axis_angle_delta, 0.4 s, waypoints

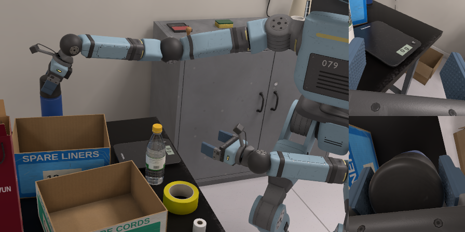R 599 -950 235, 30 -40 -87, -80 -60 0, 73. L 499 -342 146, -19 -98 0, -98 19 0, 94. Camera 1768 85 966, -80 -36 -48, -45 89 6

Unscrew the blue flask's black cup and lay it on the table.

right position: 0.0 0.0 2.7; rotation: -0.24 -0.31 -0.92 0.2; gripper: 6.3
left position: 0.0 0.1 0.0
